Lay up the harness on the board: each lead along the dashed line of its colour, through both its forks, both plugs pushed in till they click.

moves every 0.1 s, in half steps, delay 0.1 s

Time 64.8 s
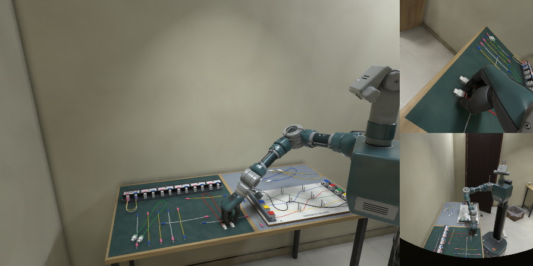C517 R531680493499600500406500465003t515533624i517558625m507544572r490540565l479539558e616594543

Rm500500497r500500497
Ri503483493m500500497l501501498
Rm500500497r500500497l500500498
hold
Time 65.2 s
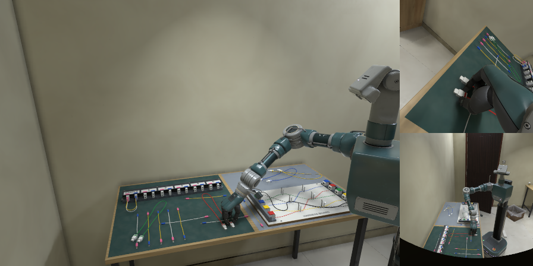C517 R531680493499600500406499465003t515533624i516557625m507544569r491540561l479540555e616594543

Rm500500497r499500497l500500498
hold
Rm500500497r500501498l500501498
hold
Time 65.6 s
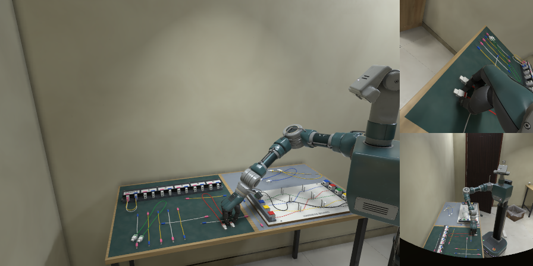C517 R531680493499600500406499465003t515533624i517557625m507544565r490540558l479540553e616594543

R502502496
Rm500501499r499501499l500501499
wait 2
R502490496t503518494r500502499
R502474496e500476503
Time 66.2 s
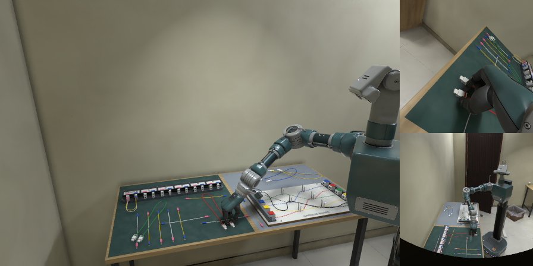C517 R531680493499600500406499466003t515533624i517557625m507545563r490542556l478541551e616594543

R500444497e502460506
R500420497e508442509
R499396496500498500500
R499384493501496499500
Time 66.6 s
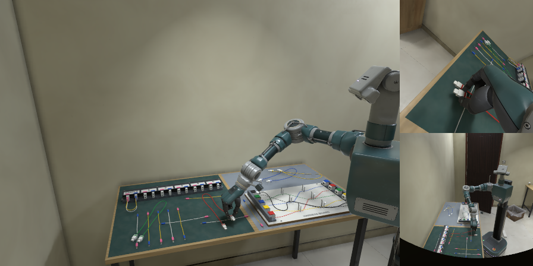C517 R531668493499600500406499465003t516533624i517557625m507545563r490543556l478541551e617588544

R495372488503494500500
R494364487503492500500e510426496
R494358484503490500500e510430494
R494356484503490500500e512434492
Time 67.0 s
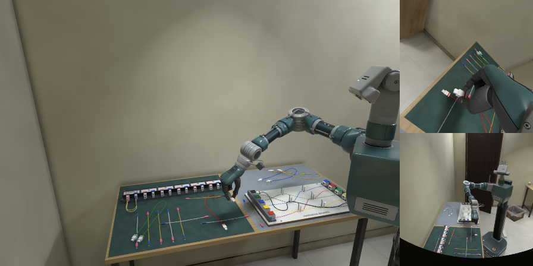C517 R530642492499600502408500461003t516533624i517557625m507545563r490543556l478541551e619573544

R494356484504490502500e510444491
R494356487504490502500e506446486
R492356485504490502500e504448483
R494356484504488502500e500448479
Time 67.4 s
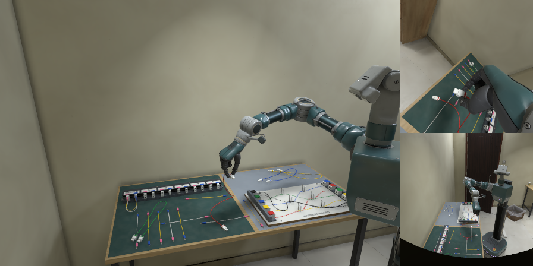C517 R529613489498600504411500455003t516533624i517557625m507545563r490543556l478541551e622560542

R495356483504488502500e499448474
R498356483505490503500t504518494e496450471
R501356486507490505500e496450469
R504358486507488505500e494450466
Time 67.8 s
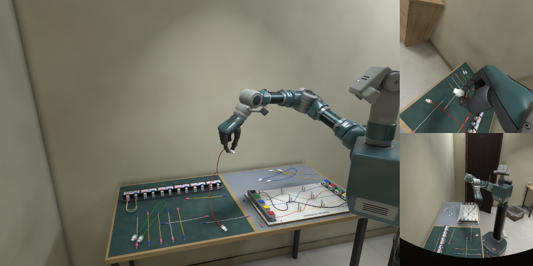C517 R528584487495600508414500448003t516533624i517557625m507545563r490543556l478541551e622549537

R505366488507488505500e494452463
R505374488510488505500e494454460
R505388490512486508500e492460461
R506398492512486508500e494466466
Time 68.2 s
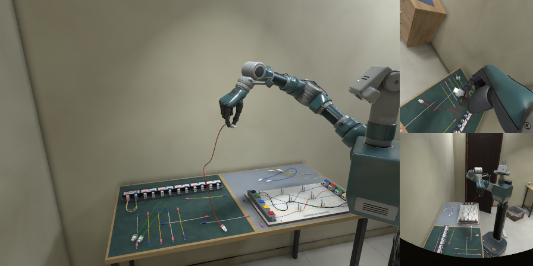C517 R529558485491599513419500441003t517533624i517557625m507545563r490543556l478541551e621539530

R507412496512486511500e496470469
R507418499512486511500e498472470
R507422499512486511500e499474472
R506424500513486512500e496474469
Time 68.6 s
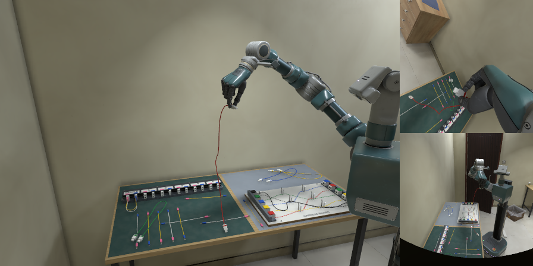C517 R530540486483597520425500433003t517533624i517557625m507545563r490543556l478541551e620532523

R502430506513486512500e496478471
R499436514516486512500
R492448534520486514500
R483462553526486514500
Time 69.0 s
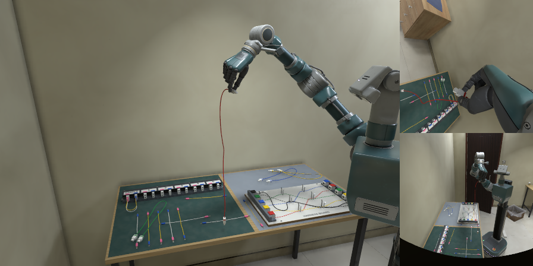C517 R530526488473592527432502426003t517533624i517557625m507545563r490543556l478541551e620527517

R473478578530486516500
R467494593532486517500
R476510596530486516500
R493522592526486511500e516520539
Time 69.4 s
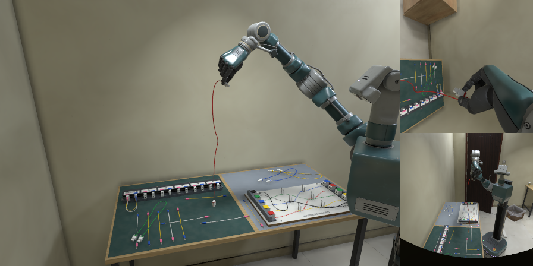C517 R524522506460582541440510421003t517533624i517557625m507545563r490543556l478541551e618528517

R521536575520486504500e532524554
R543548558513488497500e543530564
R568562541506488489500e555536571
R584574532501488483500e562540570
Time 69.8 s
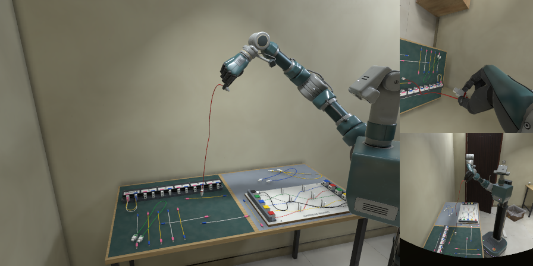C517 R529529521455576547447519418003t517533624i517557625m507545563r490543556l478541551e624533527

R596578527497486479500e568544568
R599576524496488480500
R601574523496490480500
R603572523495492483500
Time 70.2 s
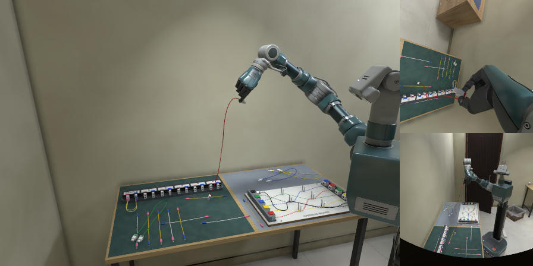C517 R545543526460581543456524413003t517533624i517557625m507545563r490543556l478541551e639541541

R605568525492492485500
R606566526491494487500e588552536
R605566528492494488500e592552528
R603568526492494488500t501518494i501484494e592556523
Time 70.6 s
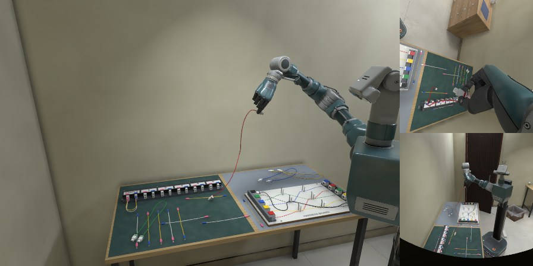C517 R569560533467587537464524410003t517533624i517557625m507545563r490543556l478541551e656552550

R602570525492492488500e592562517
R600574526492492491500e594564510
R600576526493492493500e598566502
R598578526492492494500e600562492
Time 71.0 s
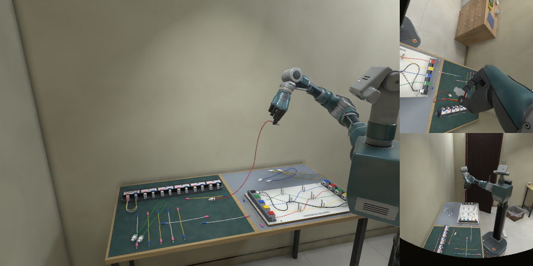C517 R588573537470590531469522407003t517534624i516558625m507545563r490543556l478541551e675564553

R596580524492490494500
R593582524491490492500
R589586522491488492500
R584590522489488491500
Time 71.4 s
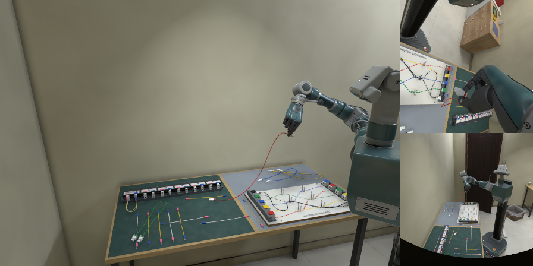C517 R608589543472593524476518404003t517534624i516558625m507545563r490543556l478541551e694576550

R578596522489486488500t500517494i503482493
R575600522491484487500
R571602520491484487500
R573600519490484485500
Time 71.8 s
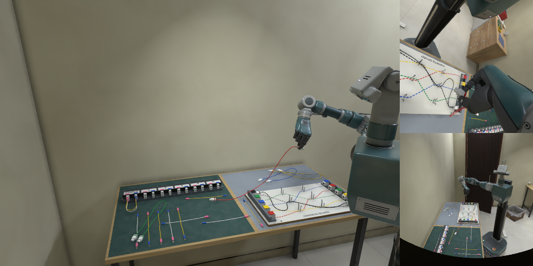C517 R626611548477596514489511401003t517534624i516558625m507545563r490543556l478541551e708584544

R574596520490484485500
R575594522491484484500
R575590522492484485500
R577588520492484485500e516508485
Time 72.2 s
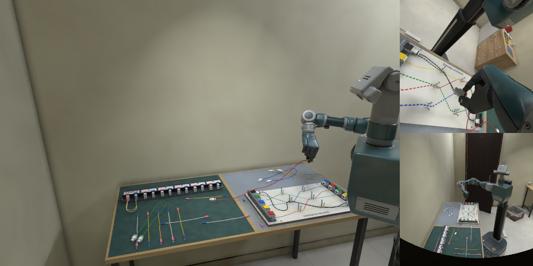C517 R641632552487599504501504400003t516534624i516558625m507545563r490543556l478541551e715586539

R577586520492484485500e509506489
R577586520492484485500e503504495
R570584518495484488500
R560586514496486490500
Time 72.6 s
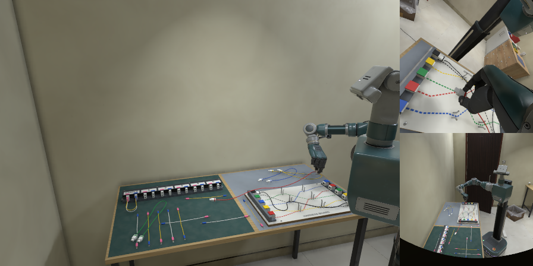C517 R657649556496600497512497401003t516534624i516558625m507545563r490543556l478541551e717587537

R547586511499490493500t499516494
R536582508500492494500
R525572504
R517558501
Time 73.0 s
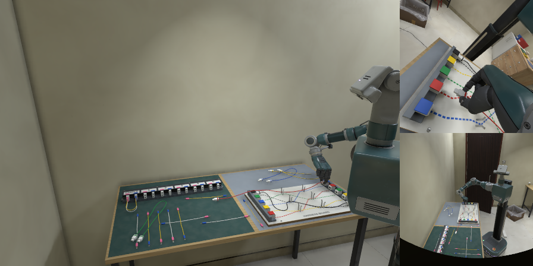C517 R667667559501600495519495402003t514534624i516558625m507545563r490543556l478541551e715587538

R510540499
R504522499t503516494
R500508497
hold
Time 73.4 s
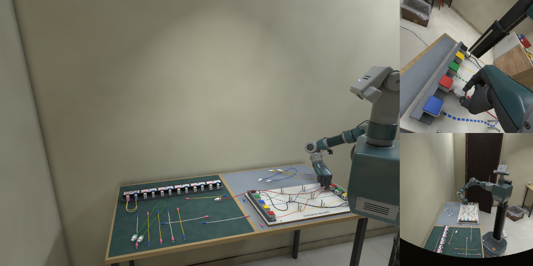C517 R669674559501600495519495402003t514534624i516558625m507545563r490543556l478541551e713587540

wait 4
R499498499
hold
hold
R500498497
hold
hold
R510496499498500494500
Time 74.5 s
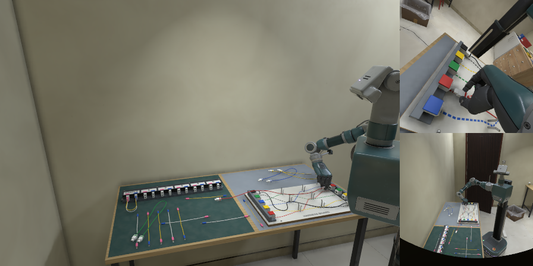C517 R668674559501600496519495402003t515534623i516558625m507545563r490543556l478541551e713587540

R517496501496500490500
R517498501
R513498499499502496500
R513498499499504499500
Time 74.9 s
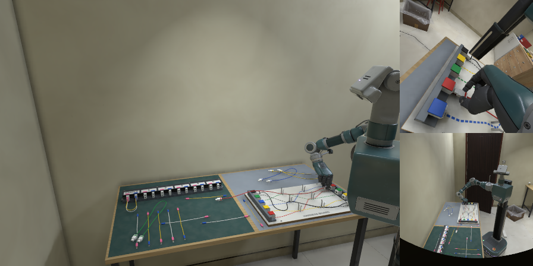C517 R671674559505600494519493402003t515534623i516558625m507545563r490543556l478541551e712587541

R510498499500506500500
R511500501500508500500
R511500501
R510500499501504499500
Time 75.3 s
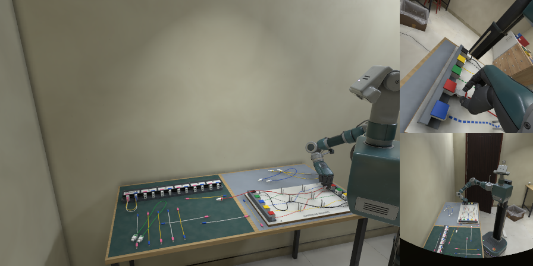C517 R672674560505600493515492401003t513534623i516558625m507545563r490543556l478541551e713587540

Rt506516495
hold
hold
R499500496502498493500
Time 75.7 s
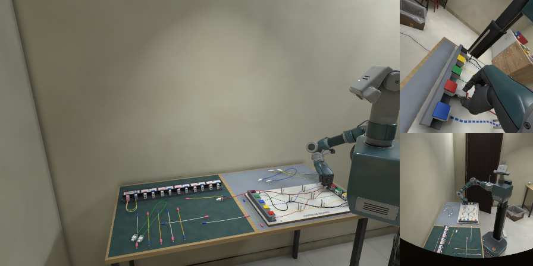C517 R672674560505600493514493401003t512534623i516558625m507545563r490543556l478541551e713587540

R490500495504496486500
R486500494t507516495
R486500494
R489498494
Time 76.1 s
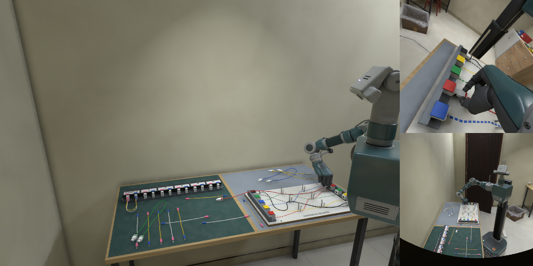C517 R671674560511599495515493401003t515534624i516558625m507545563r490543556l478541551e711587541

R492498494
hold
R497500497
hold
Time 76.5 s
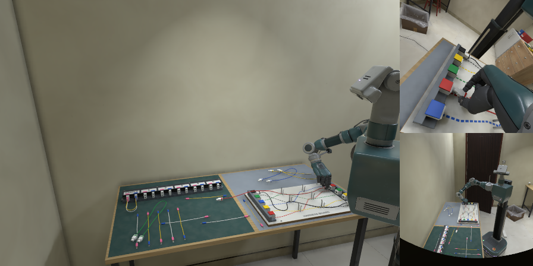C517 R669674559511599495515493401003t517533624i516558625m507545563r490543556l478541551e710587542

hold
hold
R499500496503488503500
R498504494502476506500
